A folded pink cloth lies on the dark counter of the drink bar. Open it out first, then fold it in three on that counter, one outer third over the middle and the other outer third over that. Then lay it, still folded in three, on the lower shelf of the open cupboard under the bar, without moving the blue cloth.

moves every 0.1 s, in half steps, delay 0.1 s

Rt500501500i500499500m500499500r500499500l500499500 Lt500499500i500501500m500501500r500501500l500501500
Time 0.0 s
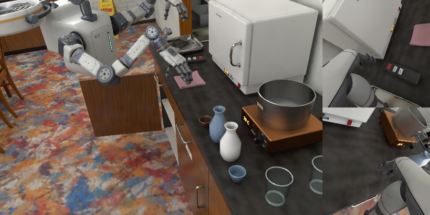C533 R502646531499600500585501447096t515488623i521606624m504606625r487607622l472604602e428635524 L505615643501600500416500554096t515512623i521394624m504394625r487393622l472396602e462613699

R497502499499496503500t500512501i500488501m500488500r500488500l500491505 L500506500497502497500t500489501i500512501m500512500r500512500l500509505
R494506496499490507500t500511501i500487501l500492504e493486483 L499514498493504494500i500513501
R492510492500484511500t500515501i500487501m500488500r500489500e487478475 L498524496489508489500t500485501i500513501m500512500r500512500
R491510493500482511500t500513500i500488500m500488500r500489500l501490504e488478477 L497534493485512485500t500487500i500512500m500512500r500512500l501510504
R489508494500480511500t500513500i500488500m500488500r500488500l500487502e490482480 L495544493481514480500t500487500i500512500m500512500r500512500l501511502
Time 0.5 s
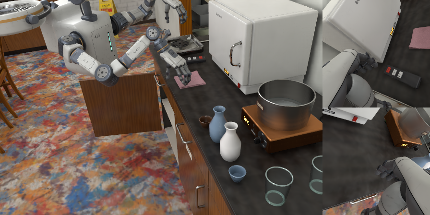C533 R501648530493600499589506454075t515502624i521591626m504593625r488594622l472594607e426632521 L505619642507600494419509557075t515498624i521409626m504407625r488406622l472405607e459617701

R488508492500478511500t500512500i500490500m500488500r500488500l500487501 L496548495478516479500t500488500i500510500m500512500r500512500l500512502
R488510492500478511500t500512500i500489500m500488500r500488500l500490500 L498550494476518479500t500495500m500508500l500508500
R488510492500476511500t500510500i500488500m500488500r500488500l500490499 L497550493476518479500t500490499i500505499m500502499r500506500l500505500
R488508492503474512500t500509500i500493500m500489500r500489500l500496500 L495550493477516477500t500498500i500505500m500505500r500505500l500504500
R487506490502476510500t500502500i500494500m500495500r500495500l500496500 L495550493478516479500t500497500
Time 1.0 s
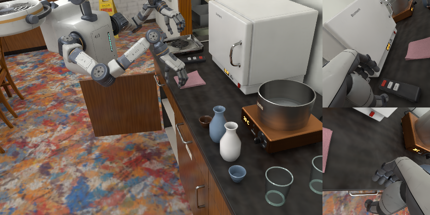C533 R497651528483599497596515475039t515520624i521573626m504574625r488575622l473575609e424630517 L504632639524593471433537564047t515483624i521422625m504420625r488421622l473420609e440636703

R487506490501474508500t500503500m500497500r500496500l500497500 L497552493476516479500t500491499i500506500m500504500
R485506489504472509500t500503499i500496499 L498554494476516479500t502475494i500513497m500507498
R485506491505472507500t501513497i500492498m500495499 L499550492481516480500t500493499i500504499m500503499e455554460
R487504490505472507500t500504499i500498499m500498499 L502546488483516481500t500508502i500495501m500499501e469544463
R487504490504472505500t501509498i500496499m500497499 L507540480491514489500t499516503
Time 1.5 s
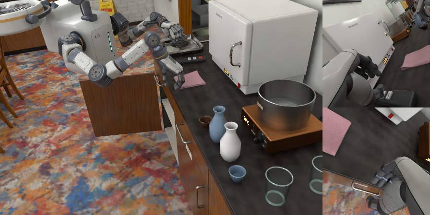C533 R493652526477597495597523501022t515529623i521565624m504568625r488569622l472571609e422629515 L504646635535578448453562563023t516468622i521432624m504428624r488424622l472422610e424654694

R487500490504472505500t499494501i500505501m500502500 L512532467500510496500
R487500490505472502500t499495502i500504501m500502501 L517522456512508502500
R487498490506470500500 L521516450518508508500t500501500
R486500488506472500500 L525512446522506511500
R489498489506472500500 L526510444522504511500
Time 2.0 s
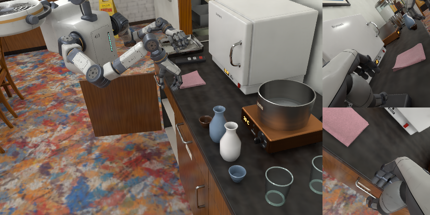C533 R489652523476597493593525528029t515525625i521568625m504569625r488569622l472571609e420629513 L508653624529582450459558571042t515482624i521425626m504425626r488424622l472422610e430655693

R490496491507472497500 L524510443522504511500
R490494491507474495500 L526510442522504512500
R492496490507476495500 L525508444522504511500
R492494490506478493500 L522508448521504509500
R492494492504482494500 L518508454517504510500e576406490
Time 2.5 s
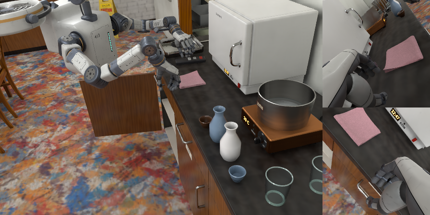C533 R487651520482598494583519552029t515525625i521569625m504569625r488569622l472571609e418628512 L514656609518593468458537583042t515482624i521425626m504424626r488424622l472422610e455638697

R496496495503486497500 L517504467514502507500e559422484
R498496496503490497500 L517504482510498504500e536464483
R497496497503492497500 L514504486509498505500e524514479
R497496497503492497500 L511504480507500506500
R498498494503490497500 L513506475509502505500
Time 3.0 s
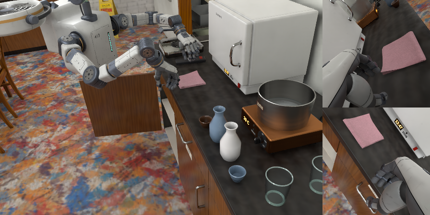C533 R486650519487599495577513562029t515525625i521569625m504569625r488569622l472571609e417628511 L518658602511597479458523588042t515482624i521425626m504424626r488424622l472422610e470624693

R497494493504488494500 L518510465515504509500
R495490493505484491500 L523512451520504511500
R495492493504482490500 L524512447520504511500
R495492493504484490500 L520510453517504510500
R497492493504486490500 L515506463514504507500
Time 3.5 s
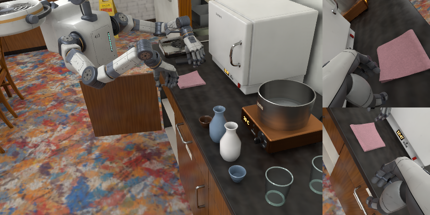C533 R485648517495600498569505572029t515525625i521569625m504569625r488569622l472571609e416628510 L523661591502600495460505592042t515482624i521425626m504424626r488424622l472422610e481637673

R498492494503488492500 L511504474510502504500
R498496496502494495500 L505502487
hold
R500500500
hold
L497502499
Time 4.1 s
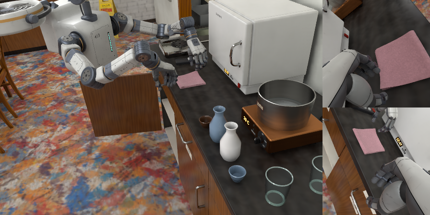C533 R485647516500600500564500577029t515525625i521569625m504569625r488569622l472571609e415628510 L524662586499600502461498592042t515482624i521425626m504424626r488424622l472422610e486638663

L490512496
L484524492
L484530493
L490526496
L496522500
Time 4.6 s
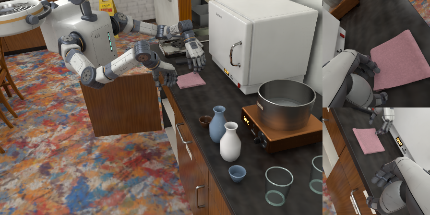C533 R485647516500600500564500577029t515525625i521569625m504569625r488569622l472571609e415628510 L522666585499600501461499592042t515482624i521425626m504424626r488424622l472422610e485640664

L497514499
hold
L500502500
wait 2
L500504500
L500506500m500500499
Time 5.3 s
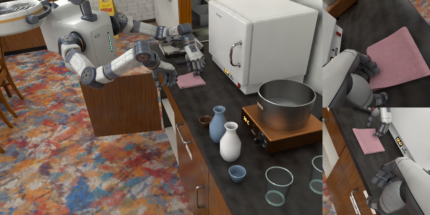C533 R485647516500600500564500577029t515525625i521569625m504569625r488569622l472571609e415628510 L521669585499600501461499592042t515482624i521425626m504425626r488424622l472422610e484641664

hold
hold
hold
L499504498t500495500i500506500m500503501r500505500l500504500
L501504497
L502504495i500506500m500503501r500505500l500504500
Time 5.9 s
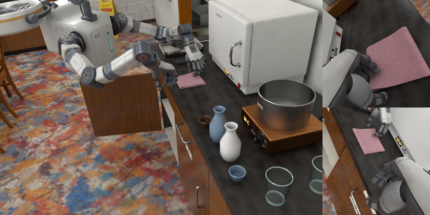C533 R485647516500600500564500577029t515525625i521569625m504569625r488569622l472571609e415628510 L521669584500600501461499592038t515480624i521427626m504426625r488426622l472424610e484641664

L502504495t500496500i500507499m500504500r500505500l500504500
L502504495t500496500i500507499m500504500r500505500l500504500
L502504495i500506500m500504501r500505500l500505500
L502504495t500496500i500505500m500504501r500505500l500505500
L502504495t500496500i500505500m500504501r500505500l500505500
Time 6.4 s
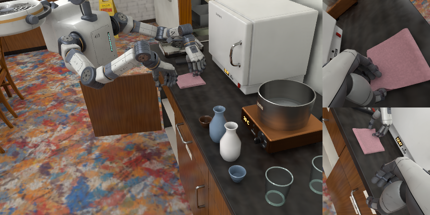C533 R485647516500600500564500577029t515525625i521569625m504569625r488569622l472571609e415628510 L522669583500600501461499592024t515474624i521436625m504433625r488434622l472430610e484642663

L502504495t500496500i500506500m500504500r500505500l500506500
L502504495t500496500i500505500m500504500r500505500l500506500
L502504495t500496500i500505500m500504500r500505500l501506500
L502504495t500495500i500506500m500504501r500505500l501506500
L501504493t500495500i500506500m500504501r500505500l500506500
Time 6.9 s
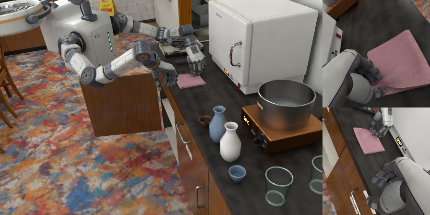C533 R485647516500600500564500577029t515525625i521569625m504569625r488569622l472571609e415628510 L522669581500600501461499592012t515469625i521444626m504440625r488442622l472439610e485642661

L501504493t500495500i500506500m500504501r500505500l500506500
Lt500495500i500507499m500504501r500506500l500506500
L499502498t500494500m500504501r500506500l500506500
L496488495t500493499m500505500r500506500l500506499
L489470494t500495499m500505500
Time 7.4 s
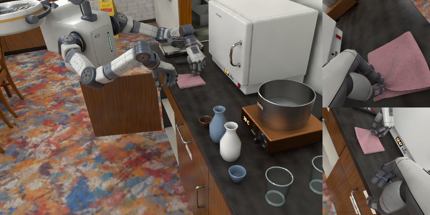C533 R485647516500600500564500577029t515525625i521569625m504569625r488569622l472571609e415628510 L523669580500600501461499592001t515465625i521451625m504447626r487450622l472448610e485642659

L483446490t500497499m500506500
L480436489t501490497i499504498m500501499
L485456491t502482495i499508497m500502498
Lt503474491i499512495m500503497
hold
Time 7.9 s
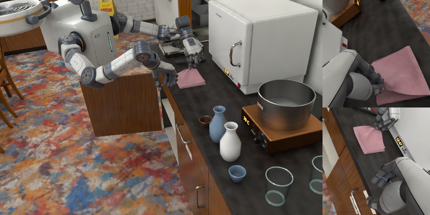C533 R485647516500600500564500577029t515525625i521569625m504569625r488569622l472571609e415628510 L519657578500600501461499592000t515464625i521452625m504451625r488453622l472451609e488638657

Lt503476491
Li495507497m501506497
hold
hold
Li497510495
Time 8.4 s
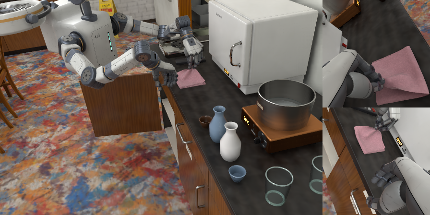C533 R485647516500600500564500577029t515525625i521569625m504569625r488569622l472571609e415628510 L519657578500600501461499592000t514459624i522454624m504449625r488453622l472451609e488638657

hold
hold
Li496506497
L500498500
L494486496500502500500
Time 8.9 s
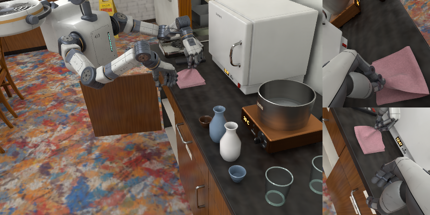C533 R485647516500600500564500577029t515525625i521569625m504569625r488569622l472571609e415628510 L519657578500600501461499592000t515458624i523455624m504449625r488453622l472451609e488638657

L485468491500504500500i496510495
L475446487498508501500
L465428482496510500500
L459418480497510499500
L459414478497512499500
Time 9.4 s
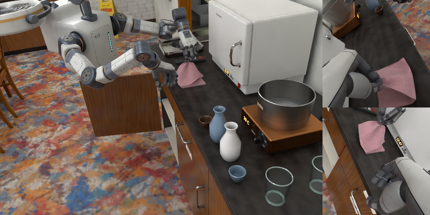C533 R485647516500600500564500577029t515525625i521569625m504569625r488569622l472571609e415628510 L512644574500600499467501594000t512459624i517452625m503448626r488453622l472451609e490634653

L460410476498512501500
L460412477498512501500
L461414479498512501500
L464418480500510500500e509432470
L483444485500508500500
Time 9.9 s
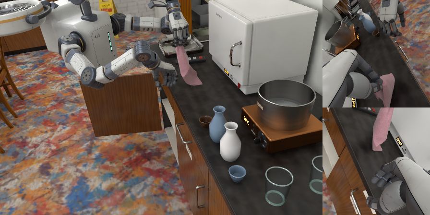C533 R485647516500600500564500577029t515525625i521569625m504569625r488569622l472571609e415628510 L501620568501600498478502597000t512459624i518452625m503448626r488453622l472451609e494622641

L506476493498506501500
L531516502499506503500
L552546511
L565564521500500500500
L569568526
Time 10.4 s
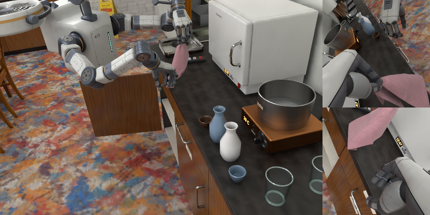C533 R485647516500600500564500577029t515525625i521569625m504569625r488569622l472571609e415628510 L508621569500600499482501598000t512459624i518452625m503448626r488453622l472451609e495618641

L568568528499498498500
L567568531
L559564534499498498500
L551558535500496500500
L542554539502492499500
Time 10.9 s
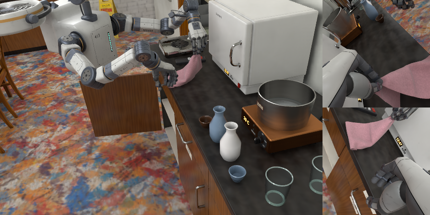C533 R485647516500600500564500577029t515525625i521569625m504569625r488569622l472571609e415628510 L525639577500600498481502598000t512459624i518452625m503448626r488453622l472451609e493627649

L534550540501490497500
L529544540499490498500
L527542539500490500500
L522538532500492500500
L516528524502494499500
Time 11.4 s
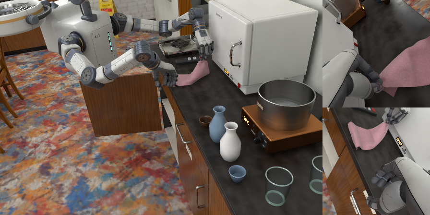C533 R485647516500600500564500577029t515525625i521569625m504569625r488569622l472571609e415628510 L534652587500600498472502596000t512459624i518452625m503448626r488453622l472451609e490632657

L511516515500496500500
L505506507500498500500
hold
hold
hold
hold
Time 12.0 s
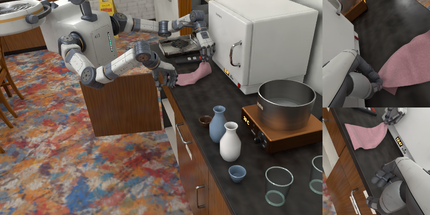C533 R485647516500600500564500577029t515525625i521569625m504569625r488569622l472571609e415628510 L536655590500600499470501595000t512459624i518452625m503448626r488453622l472451609e489633660

R503502518500492500500t500497500i500503500m500502500r500503500l500502500
R506506541500484500500
R510508565500478500500m500502500l500502500
R511510580500474500500
R513512588502470499500
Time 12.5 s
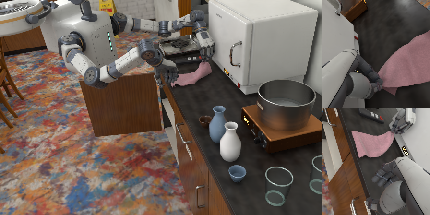C533 R486648527500600500554500584034t514522625i521571625m504571625r488572622l472573609e418629512 L536655590500600499470501595000t512459624i518452625m503448626r488453622l472451609e489633660

R513512590502468499500
R514514592502470499500
R514516592500474500500e525494524 L500500500
R514520592500478500500e519486516
R510522587502484499500e519496520
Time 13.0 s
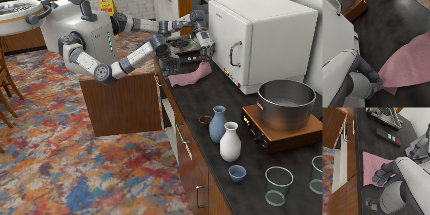C533 R490652552500600500529499596034t514522625i521572625m504571626r488572622l472573609e426631520 L536655590500600499470501595000t512459624i518452625m503448626r488453622l472451609e489633660

R509526589502486499500
R510528591500486500500
R511528589500486500500
R509524580502486499500
R508520566502488499500e519498531
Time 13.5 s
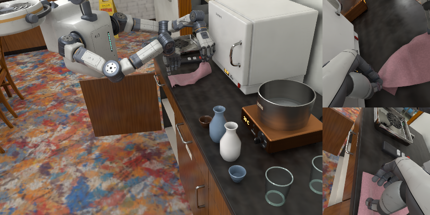C533 R492659576500600501515499599034t514522625i521572625m504571626r488572622l472573609e433632530 L536655590500600499470501595000t512459624i518452625m503448626r488453622l472451609e489633660

R505514548500492500500e513488516
R502506525
R501502508
hold
hold
R503516503e499498498
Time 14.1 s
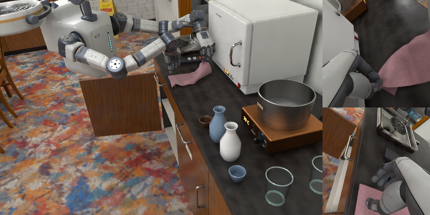C533 R493662585500600501510499600034t514522625i521572625m504571626r488572622l472573609e436631535 L536655590500600499470501595000t512459624i518452625m503448626r488453622l472451609e489633660

R508532503e499498498
R508534503e499498498
R505530502e498496496
R503522501e498496496
R500516500e498500496
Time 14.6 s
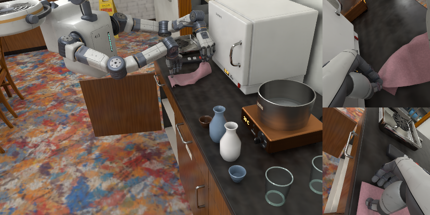C533 R494668586500600501510499600034t514522625i521572625m504571626r488572622l472573609e436630535 L536655590500600499470501595000t512459624i518452625m503448626r488453622l472451609e489633660

Re498500496
hold
R500504500
Rt501500500
hold
R500506500
Rt501501499
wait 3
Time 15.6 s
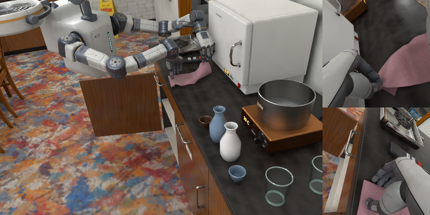C533 R495670586500600501510499600035t515522624i521572625m504571626r488572622l472573609e436630534 L536655590500600499470501595000t512459624i518452625m503448626r488453622l472451609e489633660

hold
Rt500503501i500495500m500495500r500495500l500495500
hold
Rt500504501m500494500r500494500l500495500
Rt500505500i500495500m500494500r500494500l500495500
Rt500506500i500495500m500494500r500494500l500495500
Rt500507500i500495500m500494500r500494500l500495500
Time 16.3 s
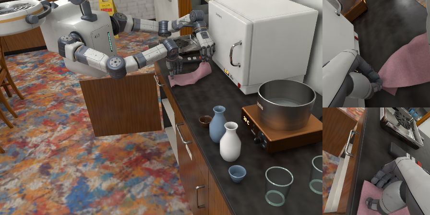C533 R495670586500600501510499600027t515523625i521566625m504565626r488565622l472568609e436630534 L536655590500600499470501595000t512459624i518452625m503448626r488453622l472451609e489633660

Rt500507500i500495500m500494500r500494500l500495500
Rt500507499i500495500m500494499r500494500l500495500
Rt501508499i500495500m500494499r500494500l500495500
Rt501507500i500495500m500494500r500494500l500495500
Rt501506500i500495500r500494500l500495500
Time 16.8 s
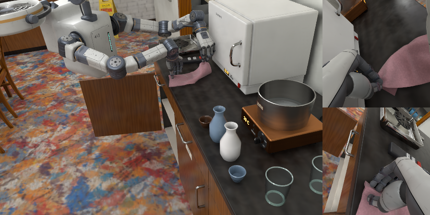C533 R495670586500600501510499600011t514531625i521558625m504555625r487556622l472560609e436630534 L536655590500600499470501595000t512459624i518452625m503448626r488453622l472451609e489633660

Rt500506500i500494500m500495500r500494500l501495500
Rt500508499i500494499m500494499r500494499l501495500
Rt500503499i500494499l500495500
Rt501505499i500496499m500499500l500495500
Rt502513496i499494498m500498498
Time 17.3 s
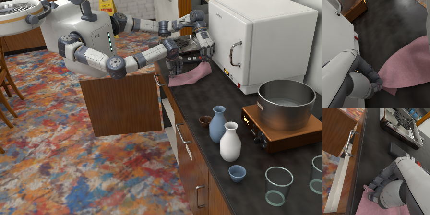C533 R495670586500600501510499600001t514535625i521552626m504549626r487547621l472552609e436630534 L536655590500600499470501595000t512459624i518452625m503448626r488453622l472451609e489633660

Rt502520493i499491496m501496497
Rt503525491i499488495m501494497
R499500498
R501488491
R502478488i497489495
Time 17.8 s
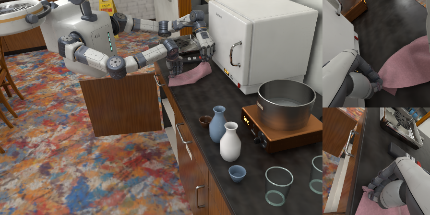C533 R495670586500600501510499600000t515536625i523551626m504550626r487547621l472549609e436630534 L536655590500600499470501595000t512459624i518452625m503448626r488453622l472451609e489633660

R503472486
R502478490
R500490496i499488495
R500496500
hold
